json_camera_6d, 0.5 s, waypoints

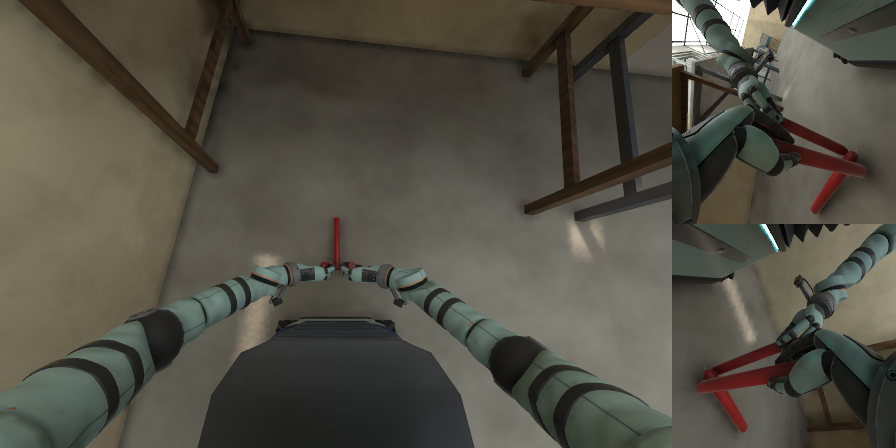R 46 128 813, -29 -19 94, -96 1 -29, 17, tips 12 25 104, 18 54 105, 3 55 105. L -35 133 820, 29 -11 95, -96 1 29, 14, tips 13 -25 103, 18 -49 105, 4 -54 105. Base. Head 0 46. Camera 1014, 0 -23 -97
{"right": {"position": [0.046, 0.128, 0.813], "rotation": [-0.049, 0.982, 0.181, -0.956, 0.007, -0.293], "gripper": 0.017, "thumb": [0.012, 0.025, 0.104], "index": [0.018, 0.054, 0.105], "middle": [0.003, 0.055, 0.105]}, "left": {"position": [-0.035, 0.133, 0.820], "rotation": [0.044, 0.994, 0.102, -0.956, 0.012, 0.292], "gripper": 0.014, "thumb": [0.013, -0.025, 0.103], "index": [0.018, -0.049, 0.105], "middle": [0.004, -0.054, 0.105]}, "base": [0.000, 0.000, 0.000], "head": [0.001, 0.799]}

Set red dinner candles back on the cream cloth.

{"right": {"position": [0.046, 0.130, 0.786], "rotation": [-0.050, 0.962, 0.268, -0.954, 0.034, -0.299], "gripper": 0.002, "thumb": [0.015, 0.044, 0.098], "index": [0.017, 0.043, 0.101], "middle": [0.004, 0.045, 0.101]}, "left": {"position": [-0.035, 0.133, 0.793], "rotation": [0.047, 0.981, 0.187, -0.955, -0.011, 0.296], "gripper": 0.000, "thumb": [0.015, -0.043, 0.097], "index": [0.017, -0.043, 0.102], "middle": [0.004, -0.039, 0.098]}, "base": [0.000, 0.000, 0.001], "head": [0.000, 0.799]}
